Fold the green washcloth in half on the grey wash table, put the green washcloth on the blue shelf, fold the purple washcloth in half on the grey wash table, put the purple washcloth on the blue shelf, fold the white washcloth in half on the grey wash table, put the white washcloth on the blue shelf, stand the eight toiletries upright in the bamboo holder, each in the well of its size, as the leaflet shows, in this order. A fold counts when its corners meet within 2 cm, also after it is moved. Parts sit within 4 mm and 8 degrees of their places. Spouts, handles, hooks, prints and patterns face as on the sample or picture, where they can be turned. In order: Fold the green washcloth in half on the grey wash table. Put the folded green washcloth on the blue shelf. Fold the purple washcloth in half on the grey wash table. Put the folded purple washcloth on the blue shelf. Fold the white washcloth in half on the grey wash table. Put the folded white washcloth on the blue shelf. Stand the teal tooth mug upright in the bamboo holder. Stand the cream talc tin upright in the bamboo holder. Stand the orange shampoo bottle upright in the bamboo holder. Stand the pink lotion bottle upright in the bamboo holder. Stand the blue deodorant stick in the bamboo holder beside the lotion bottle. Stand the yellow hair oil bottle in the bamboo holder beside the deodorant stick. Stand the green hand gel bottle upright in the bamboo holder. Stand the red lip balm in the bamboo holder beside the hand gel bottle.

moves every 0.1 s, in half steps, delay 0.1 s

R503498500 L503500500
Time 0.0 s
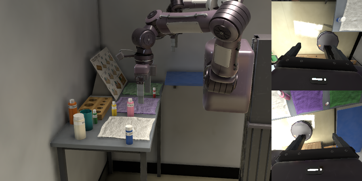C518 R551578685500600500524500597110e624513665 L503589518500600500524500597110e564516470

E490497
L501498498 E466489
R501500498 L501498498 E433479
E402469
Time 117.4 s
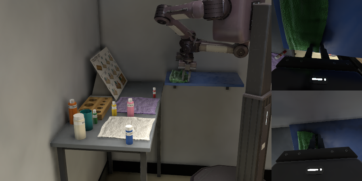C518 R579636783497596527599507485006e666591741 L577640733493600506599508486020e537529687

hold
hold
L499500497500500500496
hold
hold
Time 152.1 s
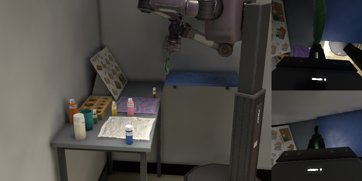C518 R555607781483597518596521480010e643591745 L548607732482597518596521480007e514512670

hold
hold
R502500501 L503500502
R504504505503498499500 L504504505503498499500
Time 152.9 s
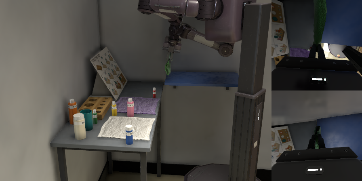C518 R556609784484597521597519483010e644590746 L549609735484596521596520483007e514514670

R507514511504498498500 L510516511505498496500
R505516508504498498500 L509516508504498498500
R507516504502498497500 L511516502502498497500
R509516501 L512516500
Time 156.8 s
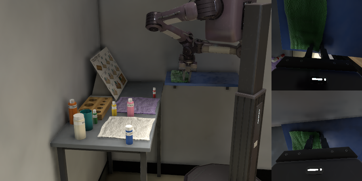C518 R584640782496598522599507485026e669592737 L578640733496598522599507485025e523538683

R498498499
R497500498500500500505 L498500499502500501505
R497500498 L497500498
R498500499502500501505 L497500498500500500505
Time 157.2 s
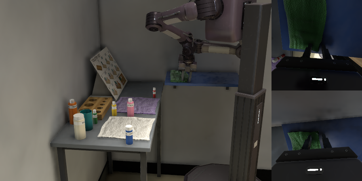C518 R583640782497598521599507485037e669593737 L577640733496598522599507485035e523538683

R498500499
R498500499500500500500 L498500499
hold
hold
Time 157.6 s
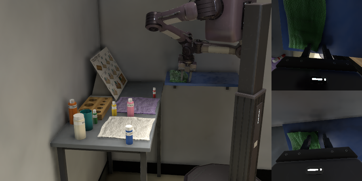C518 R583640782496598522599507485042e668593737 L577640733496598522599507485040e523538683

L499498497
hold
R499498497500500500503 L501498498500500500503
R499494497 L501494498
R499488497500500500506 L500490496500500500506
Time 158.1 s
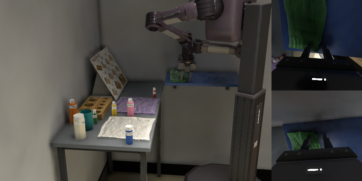C518 R582640782496598522599507485042e668593737 L576640733496598522599507485040e523538683

R502482497 L500482496
R501476494 L500476496
R499472495 L499472495
R497468494 L497470494
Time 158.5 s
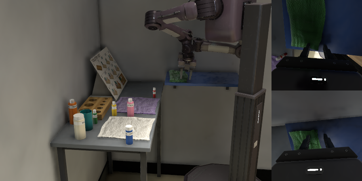C518 R582635782496598522599507485048e668592739 L576635733496598522599507485046e522535682

R492466493 L493466491
R489466491 L489464491
R491470492 L490470494e491476492
R494478494 L494480494
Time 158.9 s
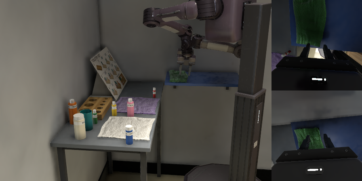C518 R580628780496598522599507485048e667592741 L574628731496598522599507485046e519531680

R498488496 L498490496
hold
L501498498
R499498497
L499498497
R490496494499500502500 L490496494499500502500
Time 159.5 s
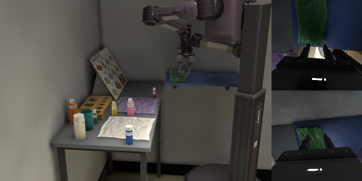C518 R580627780496598522599507485048e666592742 L574627731496598522599507485046e519530680

R477492491496500502497 L475494492496502502497
R460488485495502504500 L455490490494504503500
R447486480492504505500 L438486487492504505500
R437484477491506507500 L426482484491504507500
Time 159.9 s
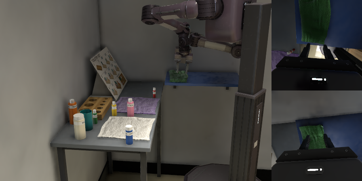C518 R575626779494598519598509484048e661592742 L568626730495598519598509483046e517528677

R434482475490506508496 L420482483490504508500
R435482476490504508500 L424482483490504508500e486468473
R443482478491504507500 L435484485490504508497
R458486484492504505500 L451488489492504505500
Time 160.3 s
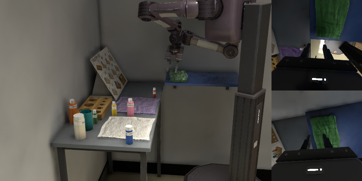C518 R560622774490599512597512479041e648592740 L551622727490599512597512479043e513522669

R474492489495502504500 L469492493495502504500
R487496495 L486494496
R498496499499500502500
hold
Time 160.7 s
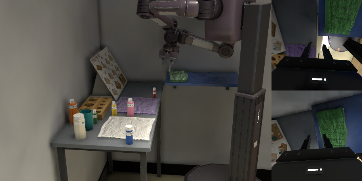C518 R553620771488599509596514477041e642591739 L543620725487599509596514477040e512519667

hold
L501500498
hold
B500502500
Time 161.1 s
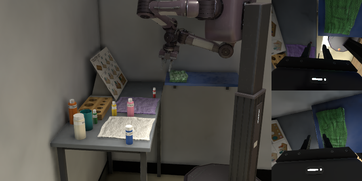C518 R553620772488599508596514477041e642591739 L543620725487599509596515477040e512519667

B499510502
B498520504
R498498492 B498531506
L495498490501500498500 B497540507
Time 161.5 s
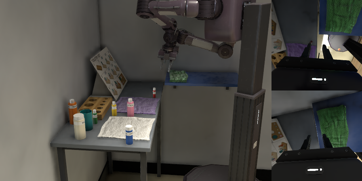C518 R551621769487599508596514477041e639591735 L541620723487599508596515478040e510519663

B496548509
B496554510
B496557510
B495558510
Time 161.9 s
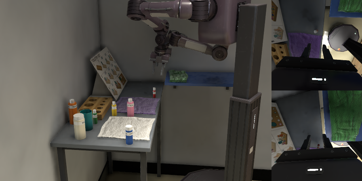C518 R535620749487599508597514480041e625591719 L527620703487599508597514480040e498519643

B495558511
B495556511
B496551510
B496545508
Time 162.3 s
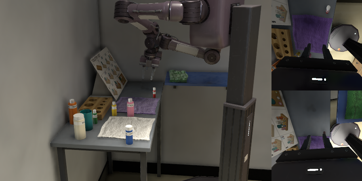C518 R518620725487599508598514483041e608591698 L510620678487599508598514483040e483519618

B497538507
B498529505
B499519504
B499508502
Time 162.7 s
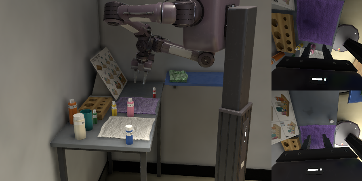C518 R505620707487599508598514486041e596591682 L499620660487599508598514486040e474519599

hold
hold
hold
hold
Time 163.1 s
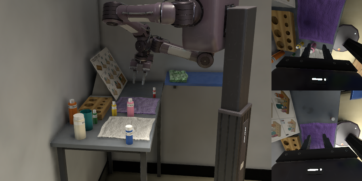C518 R505620707487599507598514486041e596591682 L499620660487599507598514486040e474519599

L499500494
hold
hold
hold
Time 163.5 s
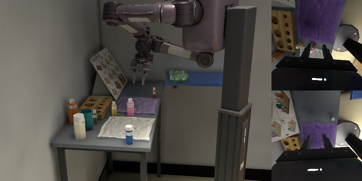C518 R505620707487599507598514486041e596591682 L499620660487599508598514486040e474519599

R502510501498500499500 L500508500498500499500
R498522499498500496500 L494522498498500496500
R493536500495500494500 L487538498495500494500
R490548500493500493500 L482550497493500493500
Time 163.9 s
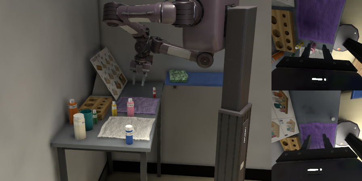C518 R504624707489599506598512486041e594591681 L498624660489599506598512486040e474522599

R491558499494500491500 L482560497494500491500
R493562500494500491500 L485562497494500491500
R496558499496500495500 L490558497496500492500
R498554499498500496500 L496554499498500496500e508526516
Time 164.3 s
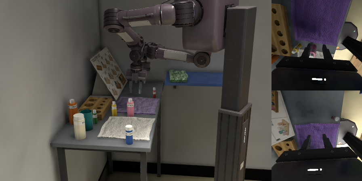C518 R502635707495600501599505485041e590590679 L494635659495600501599505485040e474527600

R500556497 L500556497500500497500
R498558499500500497500 L500558497500500497500
R501558498500500497500 L500558497500500497500
R498552499500500497500 L498552499
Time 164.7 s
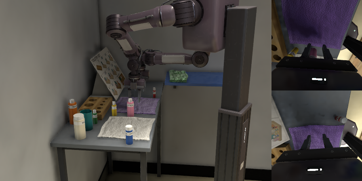C518 R501648707498600500599502485041e588590677 L493648659498600500599502485040e476534602

R500540500 L500540500501500498500
R501524498 L503526500
R504512498 L502512497
hold
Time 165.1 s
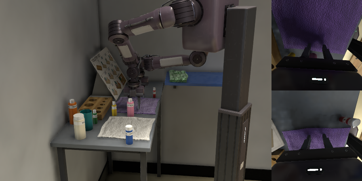C518 R501658707500600500599500485041e585589676 L493658659500600500599500485040e478540604

L500498500500500500500
hold
hold
L503498500
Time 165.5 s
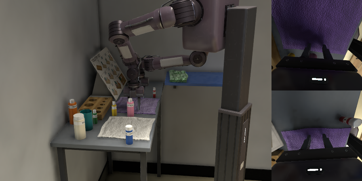C518 R501658706500600500599500485041e585589676 L493658659500600500599500485040e478541604

hold
L503496500
R503496500
hold
hold
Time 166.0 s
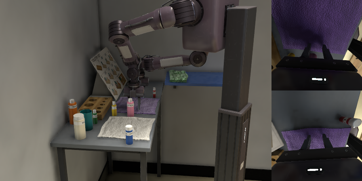C518 R501658706500600500599500485041e585589676 L493658659500600500599500485040e478540604

hold
R501502498 L503502500
R501506498 L501506498
R500508500 L501510498
R500510500 L501510498
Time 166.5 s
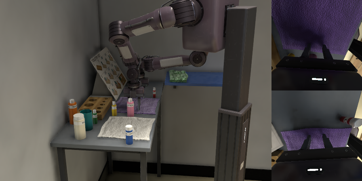C518 R501659706500600500599500485041e585589676 L492659659500600500599500485040e478541604

R501510498 L501508498
R501508498 L501506498
R503502500500500500497
R503500500
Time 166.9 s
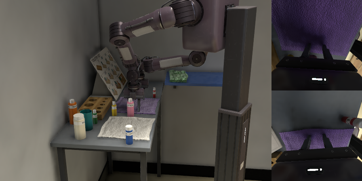C518 R501661706500600500599500485041e584588676 L492661659500600500599500485040e479542604

hold
R503500500500500500496
hold
R503502500500500500503
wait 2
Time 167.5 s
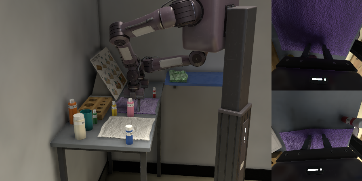C518 R501661706500600500599500485037e584588676 L492661659500600500599500485040e479542604

R503500500500500500495 L503502500500500500495
R503502500
hold
hold
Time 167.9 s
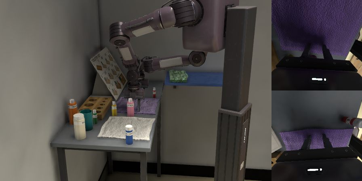C518 R500661706500600500599500485039e584588676 L493661659500600500599500485036e479542604

hold
hold
R503502500500500500496 L501502498500500500495
hold
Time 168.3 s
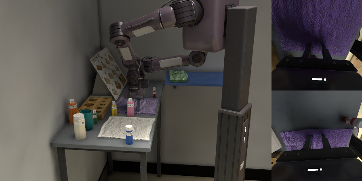C518 R501661706500600500599500485030e584588676 L493661659500600500599500485031e479542604

R503502500500500500496 L501502498500500500496
hold
R503502500500500500495 L501502498500500500494
hold
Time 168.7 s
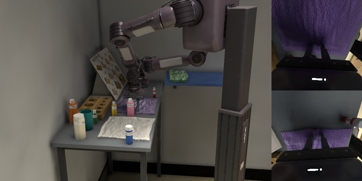C518 R501661706500600500599500485027e584588676 L493661659500600500599500485028e479542604

R502502501500500500496 L501502498500500500496
hold
hold
R503502500500500500495 L501502498499500502495
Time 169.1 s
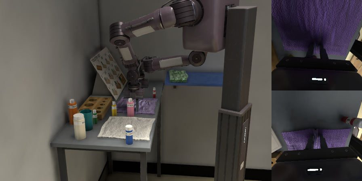C518 R501661706500600500599500485019e584588676 L493661659500600500599500485020e479542604

hold
L501502498500500500500
R503502500502500501496 L501502498500500500496
Le503496510
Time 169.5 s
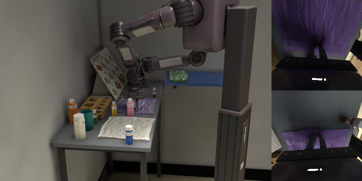C518 R500661706500600500599500485015e584588676 L492661659500600500599500485016e479542604

hold
L503502500
hold
R503502500500500500494 L503502500500500500494
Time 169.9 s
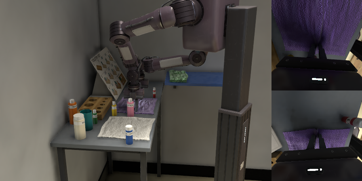C518 R500661706500600500599500485012e584588676 L492661659500600500599500485013e479541605

R503502500500500500494 L503502500500500500494
hold
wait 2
R503502500500500500490 L503502500500500500490
hold
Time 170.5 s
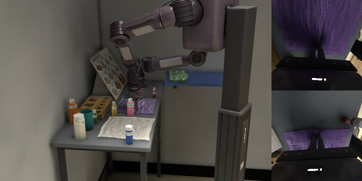C518 R500661706500600500599501485005e584588676 L492661659499600500599501485006e479541605

hold
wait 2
R503498500 L503496500
R503492500 L503490500
R504482501 L503482500
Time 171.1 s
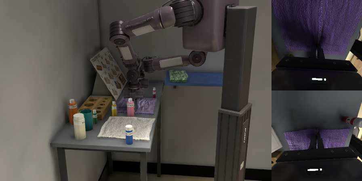C518 R500660706500600500599500485004e584588676 L492660659500600500599500485004e479541605

R503472500 L501474498
R503464500 L501466498
R502460501499500502500 L500460500500500503500
R500458503500500503500 L502458501
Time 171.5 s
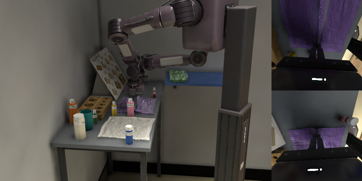C518 R500653706499600500599501485004e586589677 L492653659499600500599501485004e477537603

R500456500 L500456500
R500456500 L500456500499500502500
R499456502500500503500 L499456502
R500458503 L500458500500500503500e494474495
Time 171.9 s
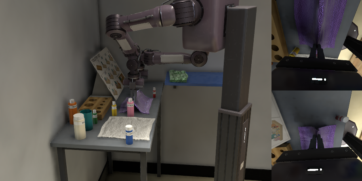C518 R500644707498600501599502485004e587589678 L492644659498600500599502485004e475532601

R502462501 L500462500e496476499
R496466502500500503500 L497468500e497480500
R492470504 L492470504500500503500
R484472506500500503500 L485470507
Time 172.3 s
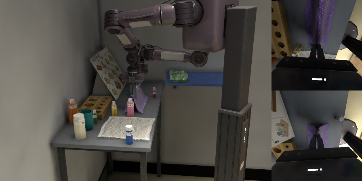C518 R499636707496600501599504485004e587589679 L491636660496600501599504485004e474527600

R474470508499500504500 L477470508499500504500
R467470511501500506500 L469472509
R465472511 L467474511501500506500
R465476511500500503500 L467476511
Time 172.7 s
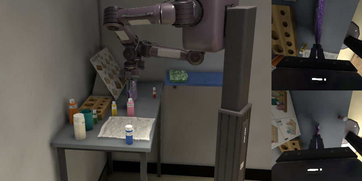C518 R492630710494600501599507485004e581586681 L484631662493600501599507485004e474523600

R470478511501500506500 L470478511500498503500
R478484506 L478484506500498503500
R486490505 L488488503500500503500
R495494504
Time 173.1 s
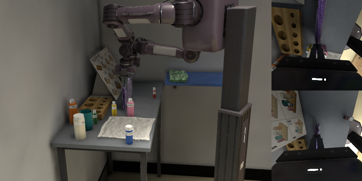C518 R486627711492600501599509485004e576583682 L479627664492600501599508485004e474521599

L500498500
hold
R503498500 L503498500
hold
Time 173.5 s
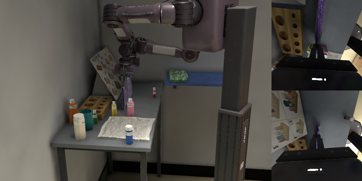C518 R486627712491600501599509485004e576583682 L478627664492600501599508485004e474521599

hold
hold
hold
hold
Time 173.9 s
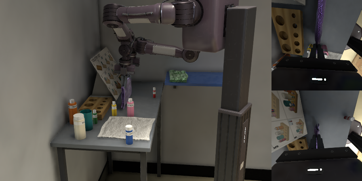C518 R486627712491600501599509485004e576583682 L478627664492600501599508485004e474521599

hold
hold
hold
hold
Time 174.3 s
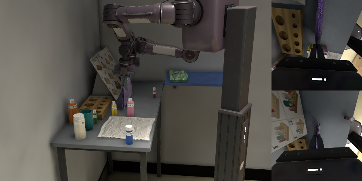C518 R486627712491600501599509485004e576583682 L478627664492600501599508485004e474521599

hold
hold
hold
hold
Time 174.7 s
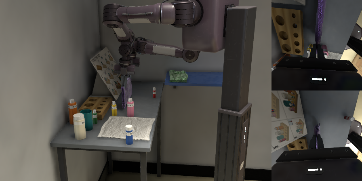C518 R486627712491600501599509485004e576583682 L478627664492600501599508485004e474521599

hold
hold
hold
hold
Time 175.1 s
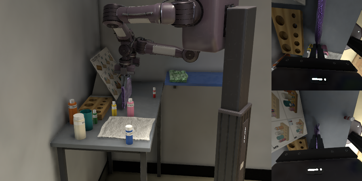C518 R486627712491600501599509485004e576583682 L478627664492600501599508485004e474521599

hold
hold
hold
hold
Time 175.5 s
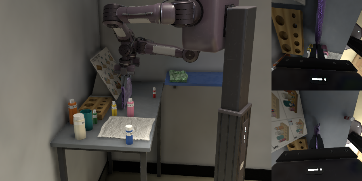C518 R486627712491600501599509485004e576583682 L478627664492600501599508485004e474521599

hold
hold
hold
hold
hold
